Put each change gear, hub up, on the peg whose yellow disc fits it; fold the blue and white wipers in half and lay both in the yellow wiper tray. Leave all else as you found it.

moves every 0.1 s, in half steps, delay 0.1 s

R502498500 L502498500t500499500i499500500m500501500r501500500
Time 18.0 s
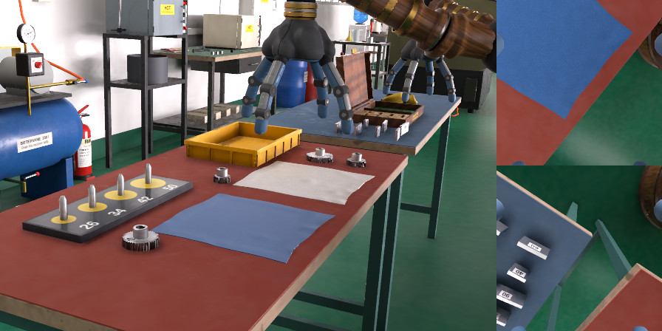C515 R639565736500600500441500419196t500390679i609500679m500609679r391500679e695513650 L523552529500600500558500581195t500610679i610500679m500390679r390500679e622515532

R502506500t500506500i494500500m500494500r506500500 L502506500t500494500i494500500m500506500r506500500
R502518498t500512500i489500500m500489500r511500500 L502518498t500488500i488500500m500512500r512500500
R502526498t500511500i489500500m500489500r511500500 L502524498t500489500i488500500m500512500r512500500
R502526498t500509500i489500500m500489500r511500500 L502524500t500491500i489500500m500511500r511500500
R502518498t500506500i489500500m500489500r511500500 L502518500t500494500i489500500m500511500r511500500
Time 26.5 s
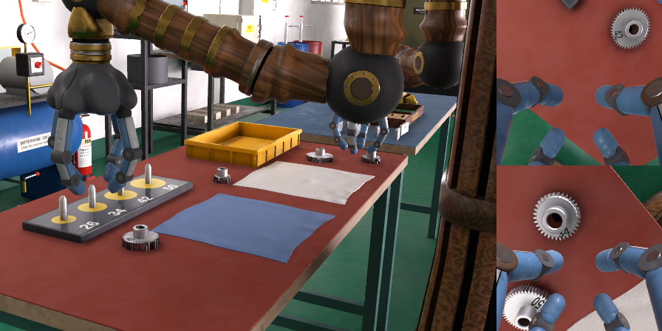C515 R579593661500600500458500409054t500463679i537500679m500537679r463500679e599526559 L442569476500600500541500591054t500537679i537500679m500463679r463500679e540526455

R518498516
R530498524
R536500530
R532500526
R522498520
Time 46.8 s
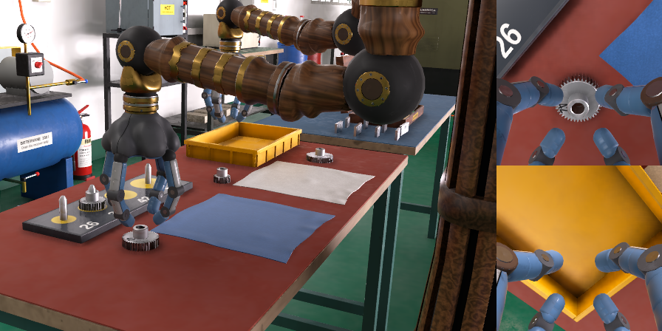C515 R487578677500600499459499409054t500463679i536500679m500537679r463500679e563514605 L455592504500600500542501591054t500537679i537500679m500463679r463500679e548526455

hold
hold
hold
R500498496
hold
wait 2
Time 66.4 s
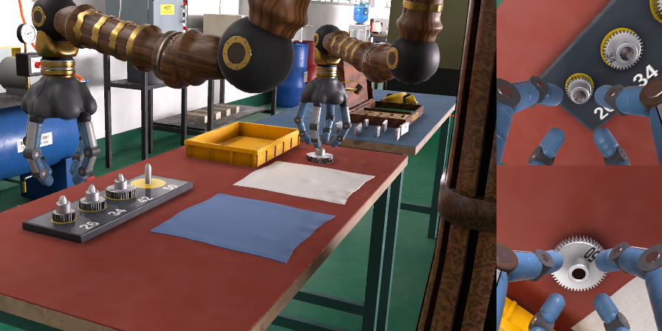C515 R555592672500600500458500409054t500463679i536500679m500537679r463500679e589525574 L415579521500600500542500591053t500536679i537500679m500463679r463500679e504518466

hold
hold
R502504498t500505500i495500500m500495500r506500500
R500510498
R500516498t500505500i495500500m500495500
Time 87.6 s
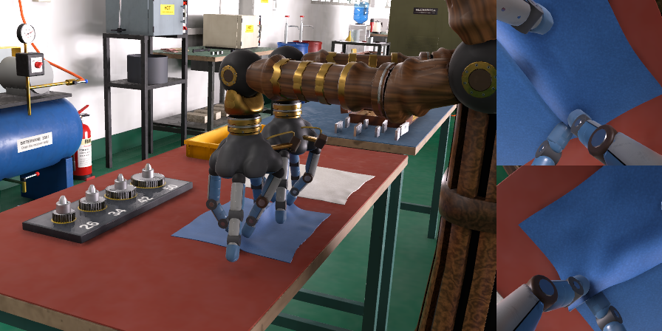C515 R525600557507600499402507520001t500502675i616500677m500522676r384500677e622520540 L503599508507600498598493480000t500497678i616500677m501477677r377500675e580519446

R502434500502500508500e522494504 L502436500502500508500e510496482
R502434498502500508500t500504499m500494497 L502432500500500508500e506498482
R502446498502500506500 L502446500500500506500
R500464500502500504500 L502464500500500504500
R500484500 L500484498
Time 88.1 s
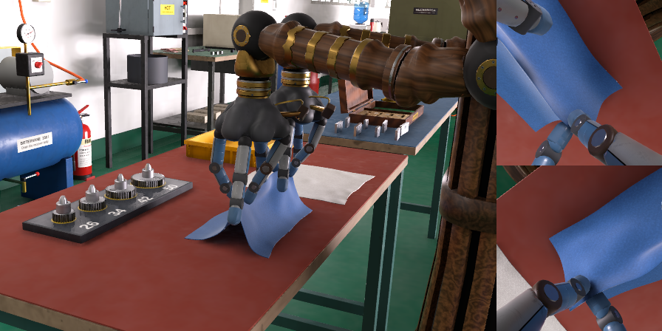C515 R525584557500600500402500521000t500503676i616500677m500523676r384500677e627518540 L504583508500600500598500480000t500497678i615500677m501477677r377500675e583518442

R502496500 L500496498
L500500500
hold
hold
hold
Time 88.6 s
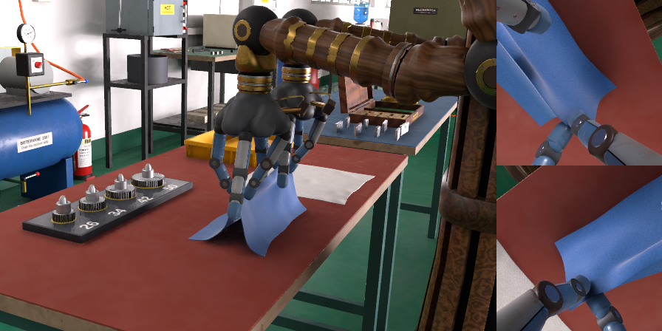C515 R525583557500600500402500520000t500503677i616500677m500523676r384500677e628518540 L503582508500600500598500480000t500497678i615500677m501477677r377500675e583518442

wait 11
Rt500504498
hold
hold
hold
hold
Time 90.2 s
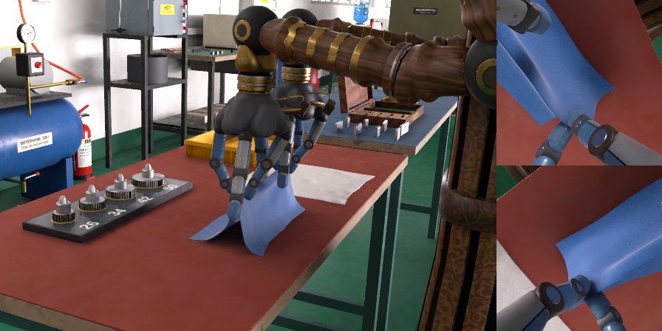C515 R525583557500600500402500520000t500503677i616500677m500522676r384500677e627518540 L503582508500600500598500480000t500497677i615500677m500477677r377500675e583518442

hold
hold
hold
hold
hold
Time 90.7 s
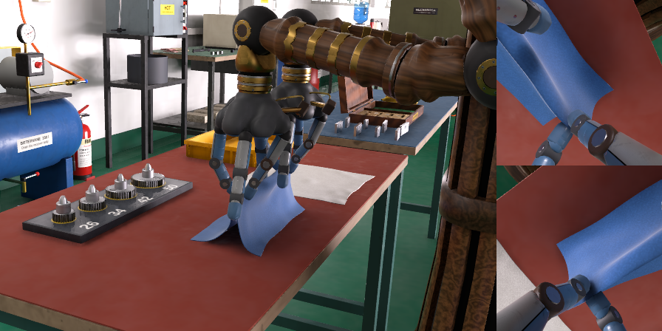C515 R525583557500600500402500520000t500502677i616500677m500522676r384500677e627518540 L503582508500600500598500480000t500497678i615500677m500477677r377500675e583518442

hold
hold
hold
hold
hold
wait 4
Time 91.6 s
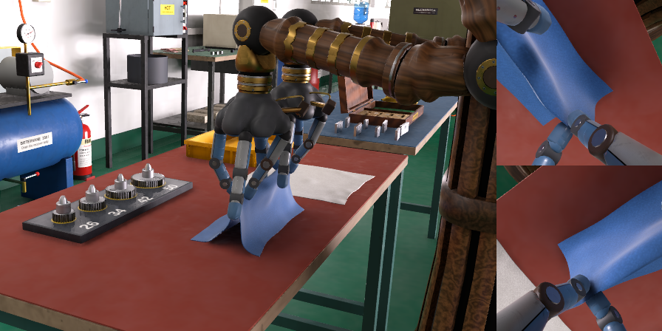C515 R525583557500600500402500520000t500502677i616500677m500522676r384500677e627518540 L503582508500600500598500480000t500496677i615500677m500477677r377500675e583518442

hold
hold
hold
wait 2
Lm500507496
hold
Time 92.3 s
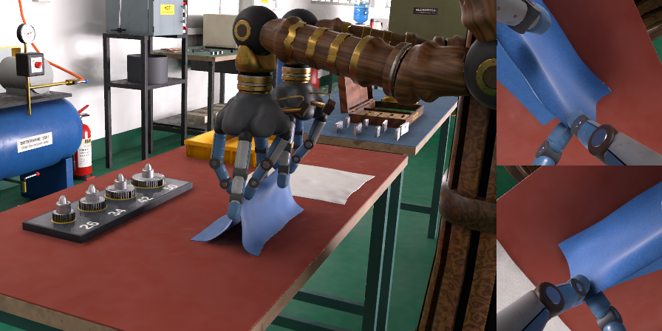C515 R525583557500600500402500520000t500502677i616500677m500522676r384500677e627518540 L503582508500600500598500480000t500496677i615500677m500476677r377500675e583518442

hold
hold
hold
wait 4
R500496500 L502496500
R500484498500500502500 L502484500502500502500
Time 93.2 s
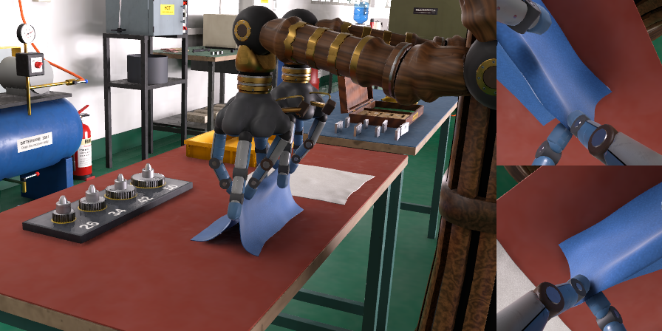C515 R525583557500600500402500520000t500502677i616500677m500522676r384500677e627518540 L503582508500600500598500480000t500496677i615500677m500476677r377500675e583518442

R502466500500500506500 L502466500502500506500
R504444506502500512500 L504444506502500512500
R506430518504500514500 L506430518502500514500
R510438546502500510500 L508438546502500510500
R512456574500500506500 L510456574500500506500
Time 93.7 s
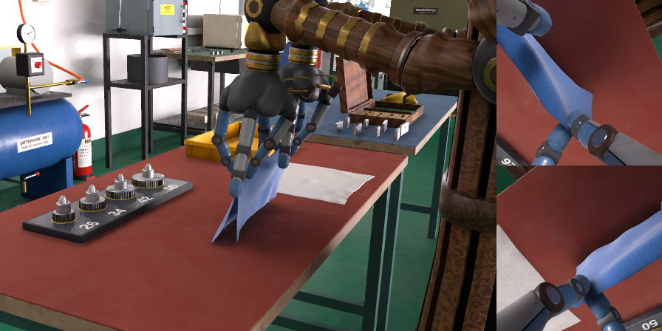C515 R525571559492600502402492520000t500502677i616500677m500522676r384500677e632516538 L504571510492600502598508480000t500496677i615500677m500477677r377500675e585517440

R510478592 L510478592
R510494598 L512494598500500500500
R512500598 L512500598
R514500596 L512500598
R514500596502500500500 L512502598
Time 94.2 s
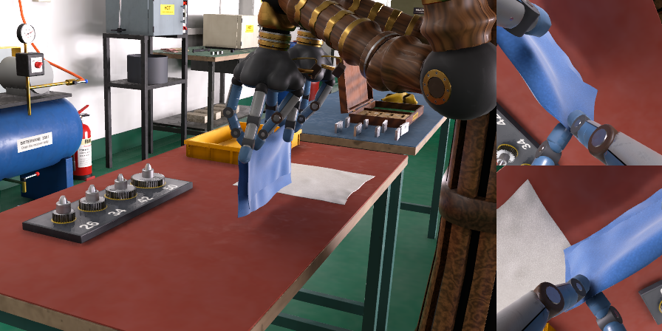C515 R529565583490599501403490520000t500502677i616500677m500522676r384500677e628518540 L507565534489599501597511480000t500496677i615500677m501477677r377500675e569523449

R514500596 L514502596
R512500590 L514500590
R512500580 L512500582504500498500
R510500560 L508500562
R508498538 L506500540
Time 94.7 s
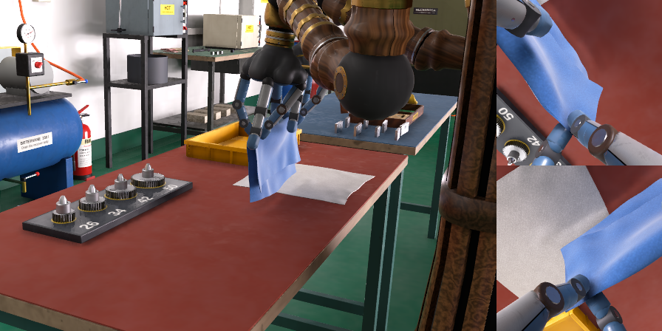C515 R532566608490599501403490520000t500502677i616500677m500522676r384500677e619521546 L510565559489599501597511480000t500496677i615500677m501477677r377500675e543526462

R506496516 L506500518
hold
hold
R500500498502500500500
hold
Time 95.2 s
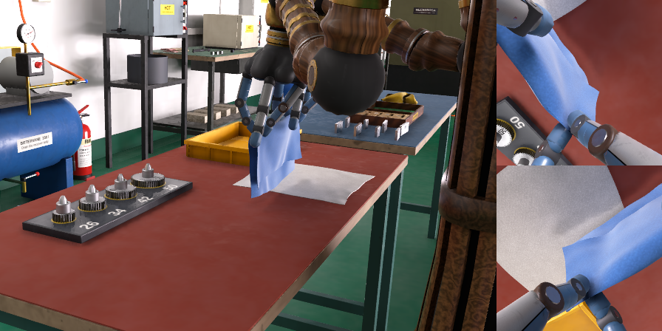C515 R533566614490599502403489520000t500502677i616500677m500522676r384500677e617522547 L511565565489599502597511480000t500496677i615500677m501477677r377500675e536525466

R500498498
L500498498 B500498500
B500493500
B500486500
B500477500
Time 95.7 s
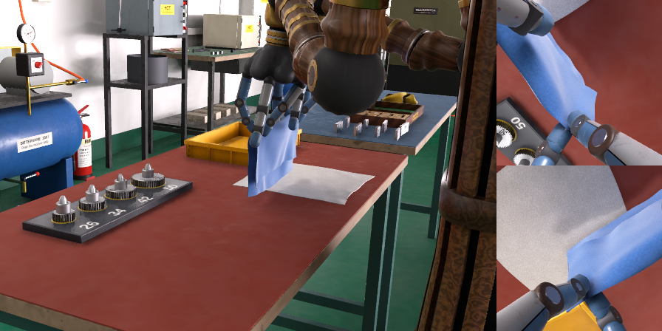C515 R533566615490599502403489520000t500502677i616500677m500522676r384500677e618522548 L511565566490599502597510480000t500496677i615500677m501477677r377500675e537525467

B500468500
B500461500
B501455501
B501449501
B500445500
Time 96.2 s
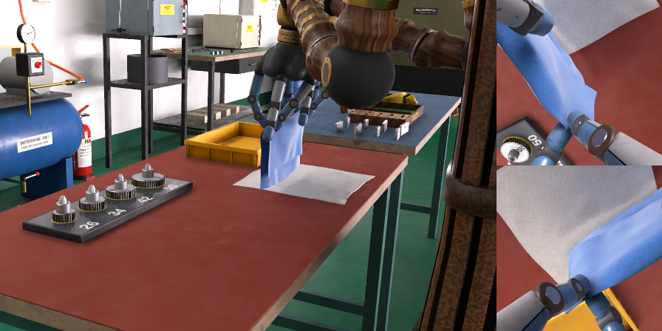C515 R541566631490599502403489520000t500502677i616500677m500522676r384500677e625522565 L519565583490599502597510480000t500496677i615500677m501477677r377500675e544525483

B500443500
B501442500
B501441500
B500441501
B500444501
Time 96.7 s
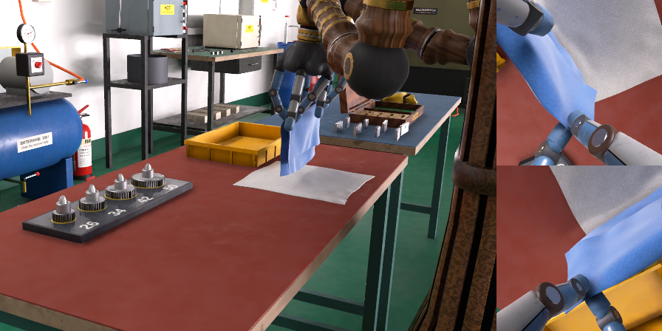C515 R554566660490599502403489520000t500502677i616500677m500522676r384500677e638522594 L532565612490599502597511480000t500496677i615500677m501477677r377500675e557525512

B501448500
B501452500
B500458500
B500465500
B500473500
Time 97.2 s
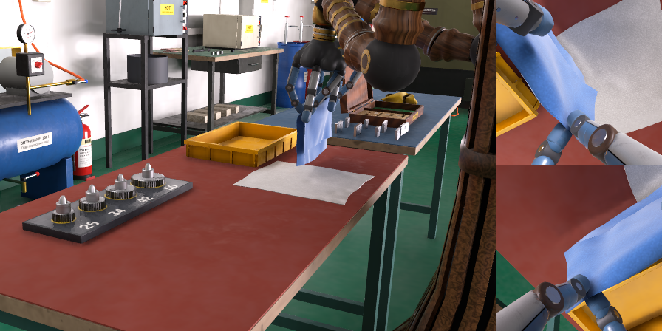C515 R565566686490599502403489520000t500502677i616500677m500522676r384500677e649522619 L543565637490599502597510480000t500496677i615500677m501477677r377500675e569525537

B500481500
B500490500
hold
hold
hold
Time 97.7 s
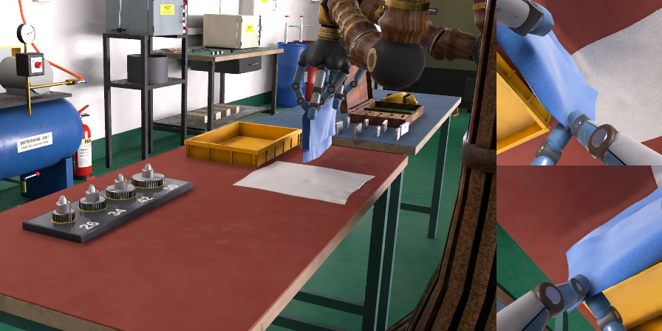C515 R569566694490599502403489520000t500502677i616500677m500522676r384500677e653522627 L547565645490599502597511480000t500496677i615500677m501477677r377500675e572525545

R502500500
hold
hold
hold
hold
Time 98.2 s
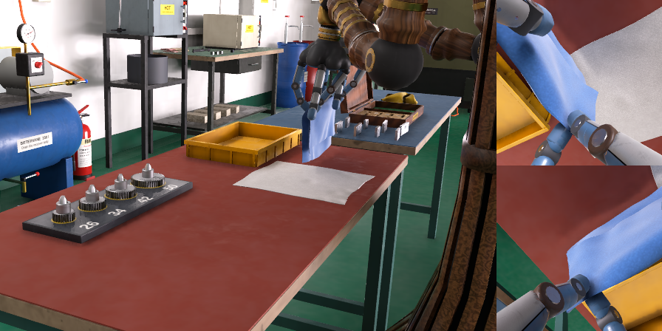C515 R568566694490599502403489520000t500502677i616500677m500522676r384500677e653522627 L547565645490599502597511480000t500496677i615500677m501477677r377500675e572525545

hold
Rm500494498
hold
hold
hold
hold
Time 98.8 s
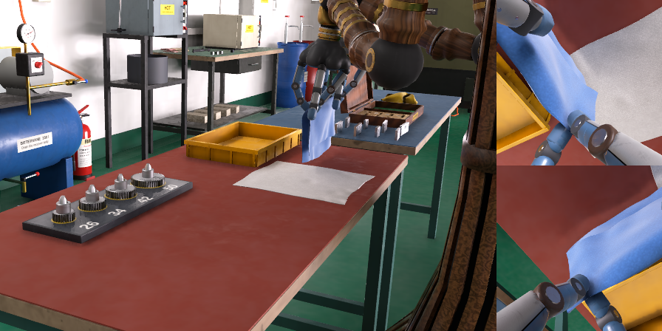C515 R568566694490599502403489520000t500502678i616500677m500522676r384500677e653522627 L547565645490599502597510480000t500496677i615500677m501477677r377500675e572525545

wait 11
R486502504 L486502504
R466504512 L466506512
R442508522 L440510524
R422512532 L422514532
R410514536 L412516536
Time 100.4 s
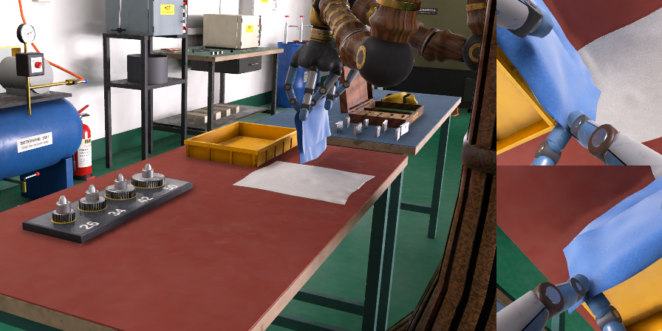C515 R561567697490599502403489520000t500502678i616500677m500522676r384500677e646524632 L540567648489599502597511480000t500496677i615500677m501477677r377500675e565524548

R408514536 L410516538
R414518534500500500500 L414518534
R422522530 L422522532502500498500
R430524528500500496500 L430526528502500494500
R438528526500500492500 L438530524502500492500
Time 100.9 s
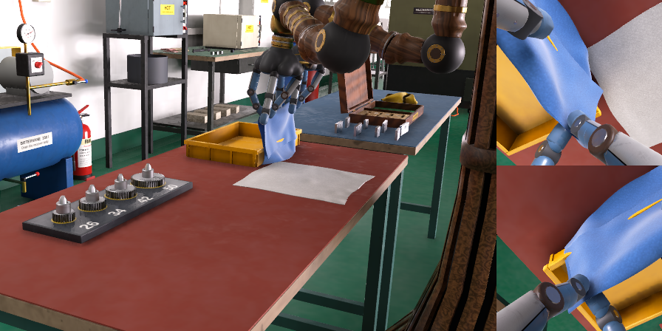C515 R537573707491600501402491520000t500502678i616500677m500522676r384500677e625526646 L515573659490600501598510481000t500496677i615500677m501477677r377500675e547519558

R442534524500500492500 L442536522500500490500
R444536522500500492500 L444538522500502490500e446468532
R450534520500500494500 L450536520502502492500
R456532516500500496500 L456534516502500496500
R464530512 L464532514
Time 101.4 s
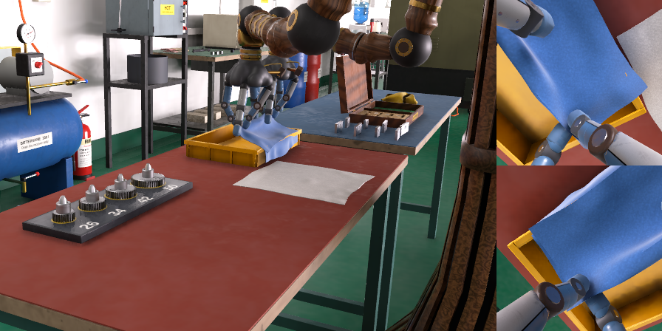C515 R521583715500600500402500520000t500502678i616500677m500522676r384500677e607523656 L499583666499600500598501480000t500496677i615500677m501477677r377500675e533511567

R468528512 L470530512502500500500
R472530512 L470530510
R472532512 L470530510
R470532512 L470530510
R470530510 L472532512
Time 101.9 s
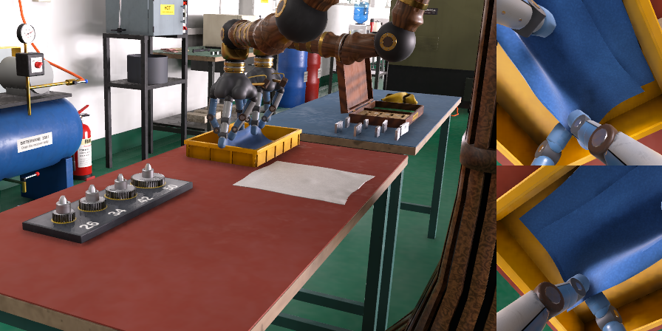C515 R512592719501600499402501520000t500502678i616500677m500521676r384500677e598520661 L490592671500600500598500480000t500496677i615500677m501477677r377500675e528505575

R474526510 L472528510
R480522508 L478522508
R488510504 L488512502
hold
hold
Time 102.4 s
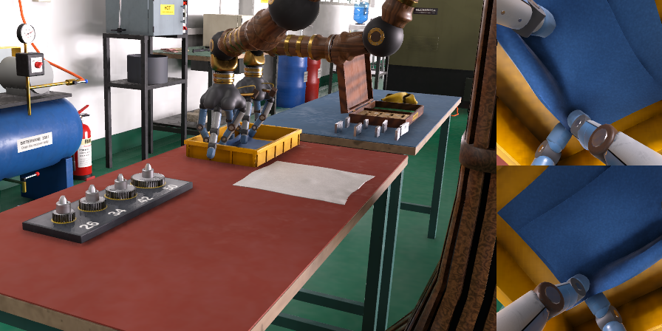C515 R505600722501600499402501520000t500502678i616500677m500522676r384500677e592518665 L483600674500600500598500480000t500496677i615500677m501477677r377500675e525500582

hold
hold
hold
R500498498
L500496496
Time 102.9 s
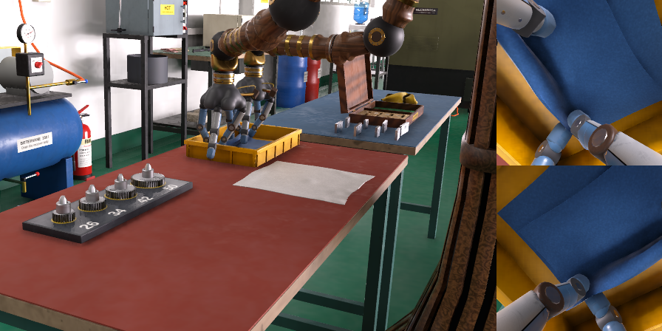C515 R505599722500600500402500520000t500502678i616500677m500522676r384500677e592518665 L483599674500600500598500480000t500496677i615500677m501477677r377500675e525500581

R500496496
hold
hold
hold
R500496498t500502499i503500499m500496498r498500498 L502496498t500499499i503500499m499506497r497500498
R500494498t500489503i514500493m500501500r486500492 L502494498t500513504i514500493m499500500r487500491
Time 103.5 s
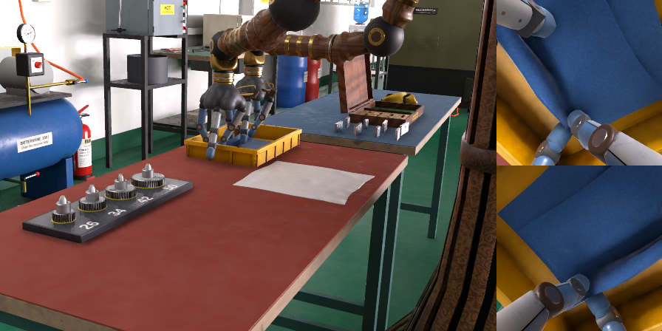C515 R505599722500600500402500520000t500502678i616500677m500522676r384500677e592518665 L483599673500600500598500480000t500496677i615500677m501477677r377500675e525500581

R502492498t500476502i517500491m500507502r480500488 L502492496t500527503i520500489m499495502r479500485
R502490498t500475500i521500487m500509503r477500486 L502490496t500527500i522500486m499492503r481500486
R502488498t500478500i516500489r481500487 L500490496t500523499i518500487
R502484498t500487499i513500490 L500484496i512500490r494500495
R502466498t500493500i507500493 L500462498i507500494r494500495
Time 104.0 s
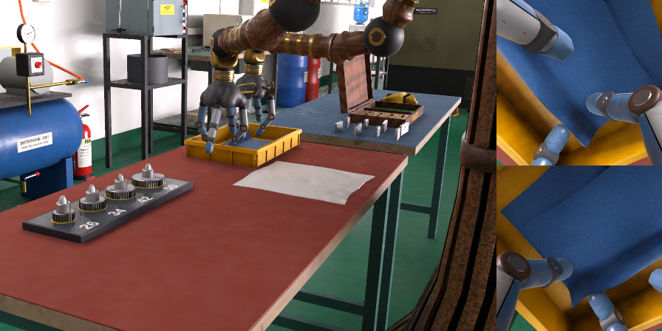C515 R505597722500600500402500520036t500474679i640500663m500529679r357500660e592518665 L483597673500600500598500480037t500527679i641500661m500471679r359500662e525501580

R502444494m500501500r498500498 L502442494m500499500
R510426480i503500497 L512428478
R522424462i503500497 L526428460e504524454
R538452436i503500497r497500497 L540454434
R550486412i503500497 L550488412
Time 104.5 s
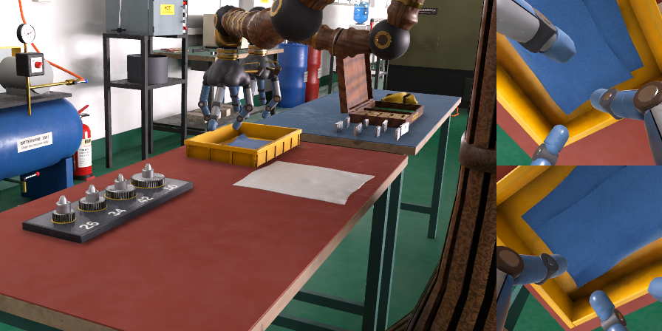C515 R508581717499600500402499520042t500469679i642500661m500530679r356500660e596520662 L486581668499600501598501480041t500530679i646500657m500470679r354500658e526505572

R556504404i503500497 L558506404
R558506404i503500497 L558508404
R558508404 L558508404
R556508404i503500497 L558508404
R556508406i503500497 L558510404496502500500
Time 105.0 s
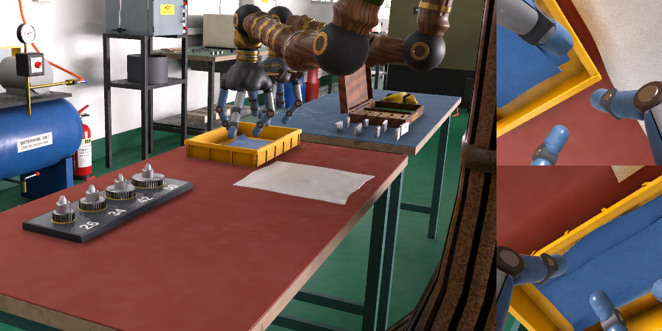C515 R523582691500600501402499520042t500469679i639500664m500530679r357500660e615525649 L501581642500600502598501480041t500530679i646500657m500469679r354500658e547520550

R556510406 L558512404
R556514406500502498500i505500496 L558516404496500498500
R556518408 L556522406
R554526410496500494500 L556528408496500494500
R552532412496500488500i505500496 L554534408494500490500
